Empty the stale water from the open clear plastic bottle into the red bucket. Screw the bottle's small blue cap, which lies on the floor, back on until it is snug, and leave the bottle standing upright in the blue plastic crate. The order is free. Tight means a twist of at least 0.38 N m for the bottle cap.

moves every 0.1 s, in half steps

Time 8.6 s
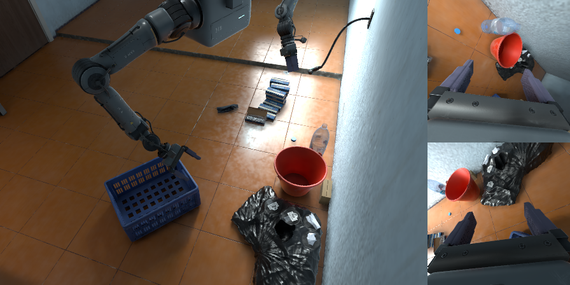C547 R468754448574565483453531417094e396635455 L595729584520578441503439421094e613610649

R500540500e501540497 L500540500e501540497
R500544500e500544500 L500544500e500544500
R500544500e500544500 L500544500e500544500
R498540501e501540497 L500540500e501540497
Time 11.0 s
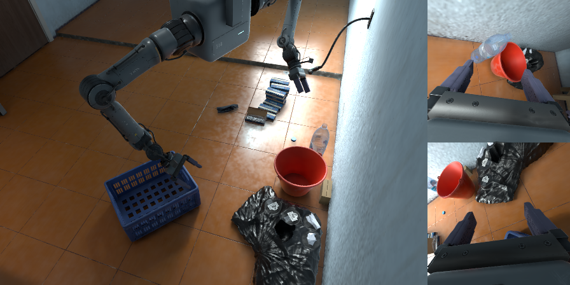C547 R468768448574565483453531417094e396650454 L613753570530557424441449438094e603648658

L528518475494520472500
L529518476496520471500
L527520477497520473500
L526524475495520474500
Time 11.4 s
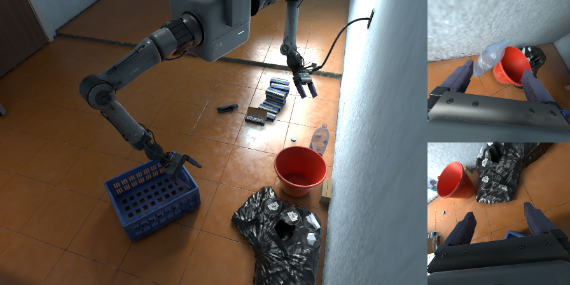C547 R468768448574565483453531418094e396650454 L619757565529548417422462451094e599658658

L524528476494520472500
L522532475496520471500
L518540477497520473500
L516550476495520474500
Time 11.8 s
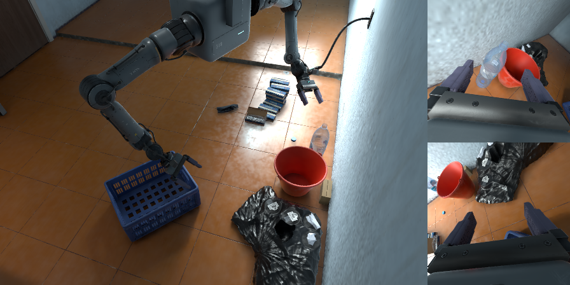C547 R468768448574565483453531418094e396650454 L624765559525539411409478465094e595670655

L511564475494520472500
L507574475496518471500
R499500498 L502566479497514477500
L500552485497512484500
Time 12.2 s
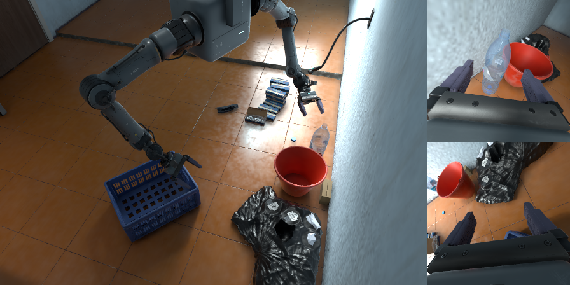C547 R468768448574565483453531418094e396650454 L626779554519530407402496479094e589687645

L499528494500506491500
L502508499
hold
hold
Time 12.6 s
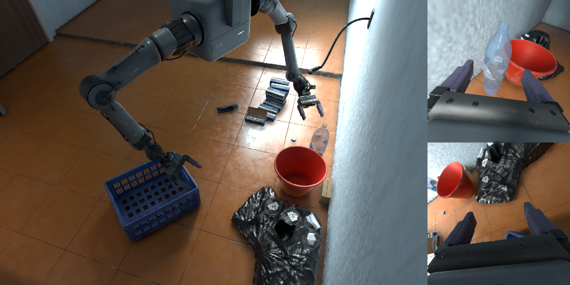C547 R468768448574565483453531417094e396650454 L626783553518529406402500481094e588690642

hold
hold
L506520473500504500500
L512540449500506500500
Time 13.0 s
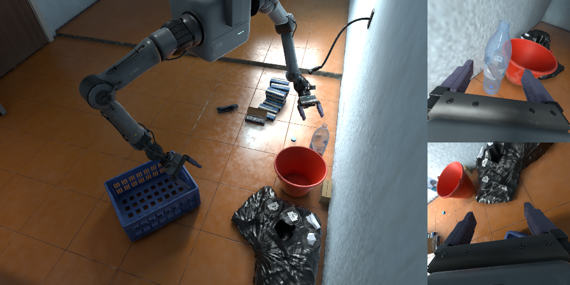C547 R468768448574565483453531418094e396650454 L626785552517530406402500483094e589692640

L516550427500508500500
L516550423500508500500
L514542426501506502500
L509534435
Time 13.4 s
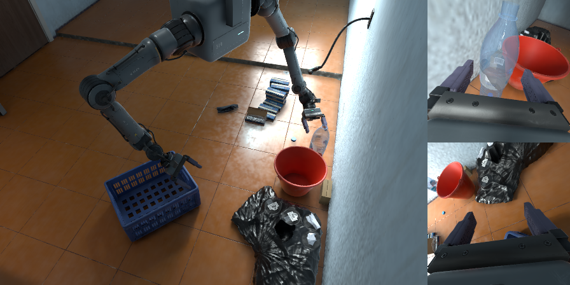C547 R468768448574565483453531417094e396650454 L629795535511529405401500488094e588702621

L508528444
L507522447
L506518449
L507514456
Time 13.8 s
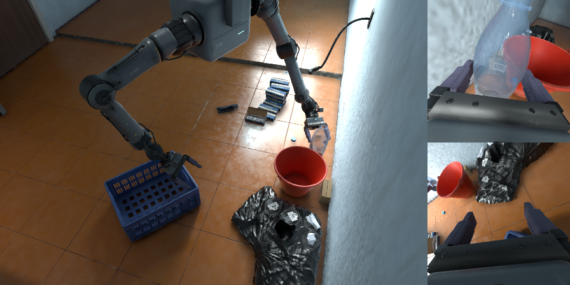C547 R468768448574565483453531418094e396650454 L631800524511530405401499488094e587707604

L504508474
L501504493
hold
L500500504500500500496
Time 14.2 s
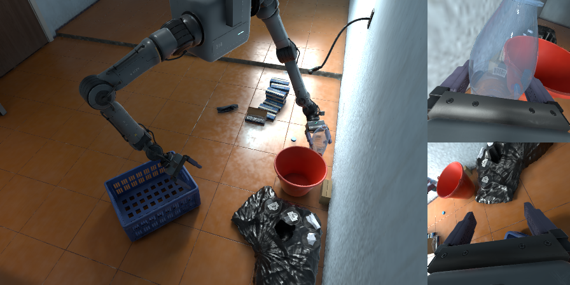C547 R468768448574565483453531417094e396650454 L631801520511530405401499488094e586708599

hold
L499500498
hold
L499500498500500500496
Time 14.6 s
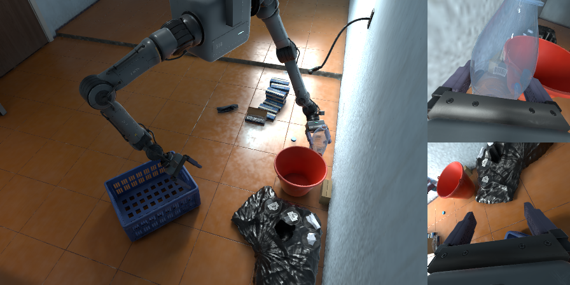C547 R468768448574565483453531417094e396650454 L631801520511530405401499488090e586708599

hold
L498500501500502500496
hold
L500500500500500500496
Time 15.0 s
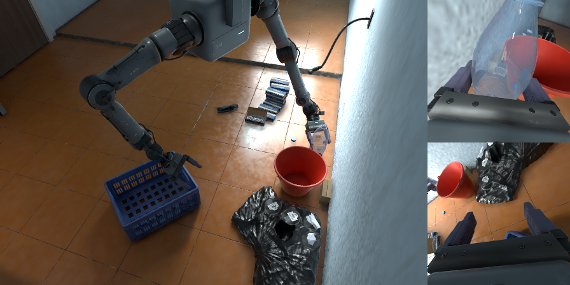C547 R468768448574565483453531418094e396650454 L631801520510530405401499489086e586708599

L500500500500500500505
hold
L500496500500500500505
L503472501
